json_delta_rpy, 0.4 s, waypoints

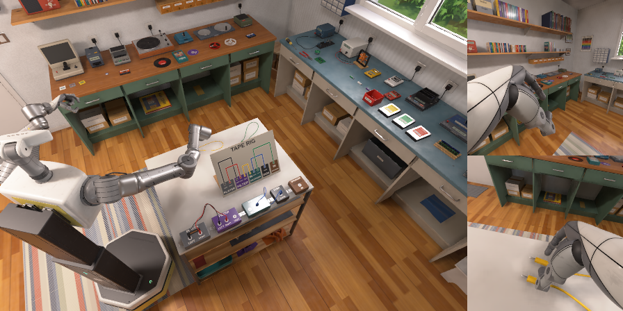R 708 -345 21, -34 27 -90, 85 49 -18, 15, tips 16 29 123, 18 72 123, 7 47 80, -11 44 71. L 605 261 404, 43 -57 -71, -90 -22 -37, 14, tips 16 -29 122, 17 -73 124, 7 -47 80, -11 -44 71. Base. Camera -343 -885 1408, 59 13 -79, 20 -98 -2

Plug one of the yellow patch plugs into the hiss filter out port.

{"right": {"position": {"x": -1.8, "y": 2.3, "z": -16.1}, "rotation": {"roll": 0.0, "pitch": -0.4, "yaw": 0.1}, "thumb": {"thumb_x": -0.2, "thumb_y": -0.8, "thumb_z": -0.8}, "index": {"index_x": -0.3, "index_y": -0.2, "index_z": 0.0}, "middle": {"middle_x": -0.3, "middle_y": 0.3, "middle_z": -0.6}, "ring": {"ring_x": 0.0, "ring_y": 0.4, "ring_z": -0.5}}, "left": {"position": {"x": 0.7, "y": 0.2, "z": -0.4}, "thumb": {"thumb_x": -0.1, "thumb_y": 0.4, "thumb_z": -0.2}, "index": {"index_x": 0.0, "index_y": 0.3, "index_z": -0.2}, "middle": {"middle_x": 0.0, "middle_y": -0.1, "middle_z": -0.7}, "ring": {"ring_x": 0.0, "ring_y": 0.0, "ring_z": -0.3}}, "base": {"forward": 0.1, "left": 0.1, "turn_left": 0.0}}
